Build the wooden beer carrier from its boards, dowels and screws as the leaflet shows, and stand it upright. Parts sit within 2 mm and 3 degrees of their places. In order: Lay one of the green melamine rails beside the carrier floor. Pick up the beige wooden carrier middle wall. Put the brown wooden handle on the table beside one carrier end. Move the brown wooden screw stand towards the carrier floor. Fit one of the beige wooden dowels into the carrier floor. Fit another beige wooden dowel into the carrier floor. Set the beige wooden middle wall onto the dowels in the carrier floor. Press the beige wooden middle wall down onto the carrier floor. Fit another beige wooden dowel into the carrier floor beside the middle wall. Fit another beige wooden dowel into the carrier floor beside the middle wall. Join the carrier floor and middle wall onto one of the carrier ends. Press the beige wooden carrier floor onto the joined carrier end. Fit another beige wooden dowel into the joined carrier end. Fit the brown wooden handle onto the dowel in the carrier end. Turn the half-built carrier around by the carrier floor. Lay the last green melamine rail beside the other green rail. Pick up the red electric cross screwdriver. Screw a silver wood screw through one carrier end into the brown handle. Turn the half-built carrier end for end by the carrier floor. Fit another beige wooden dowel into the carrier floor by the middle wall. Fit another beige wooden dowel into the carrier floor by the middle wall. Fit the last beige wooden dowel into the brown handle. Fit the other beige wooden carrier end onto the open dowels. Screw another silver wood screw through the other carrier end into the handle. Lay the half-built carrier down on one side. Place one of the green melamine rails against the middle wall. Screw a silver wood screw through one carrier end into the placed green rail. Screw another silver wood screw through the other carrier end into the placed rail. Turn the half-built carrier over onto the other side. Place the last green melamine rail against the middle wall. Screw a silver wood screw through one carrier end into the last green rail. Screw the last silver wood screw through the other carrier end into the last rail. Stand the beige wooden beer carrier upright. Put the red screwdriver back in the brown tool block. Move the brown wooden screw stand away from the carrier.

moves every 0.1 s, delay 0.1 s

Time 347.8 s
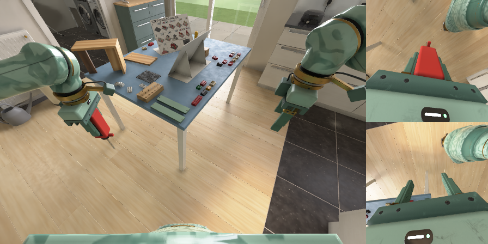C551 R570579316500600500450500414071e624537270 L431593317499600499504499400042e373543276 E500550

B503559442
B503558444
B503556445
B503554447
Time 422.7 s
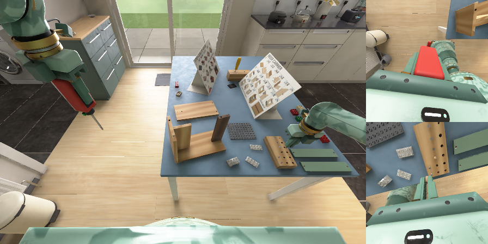C551 R621641331500600500600500492006e629563262 L430566321498600500597502477042e378517273 E500550

R444485509499510500500
R444487508499510501500
R444487508500510501500
R445487508500510500500e484500524
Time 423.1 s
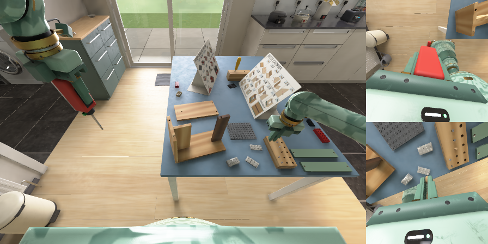C551 R596633335500600499597500476006e623564271 L430566321498600500597502477042e378517273 E500550

R445487509500510500500
R445487509500510501500
R444488509500510501500
R445488508500510500500
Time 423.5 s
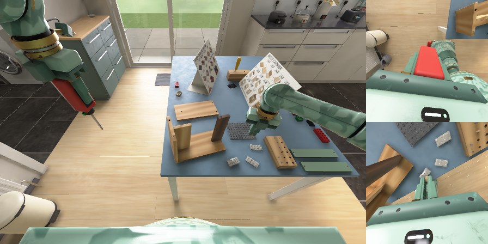C551 R575628338500600499593500464006e617564280 L430566321498600500597502477042e378517272 E500550

R445487508501510500500
R445487508501510501500
R445487509500510501500
R446487509500510500500
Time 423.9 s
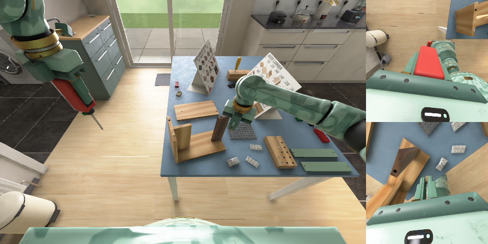C551 R549622343500600500586500449006e600563294 L430566321498600500597502477042e378517273 E500550

R445487509501510500500
R445487508501510501500
R445487508500509501500
R446487508500509500500
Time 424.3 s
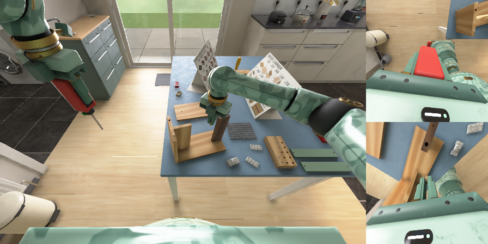C551 R526617346500600500577500437006e581559303 L430566321498600500597502477042e378517273 E500550

R445487509501510500500
R445487509501510500500
R445487509501510501500
R447491508501510501500
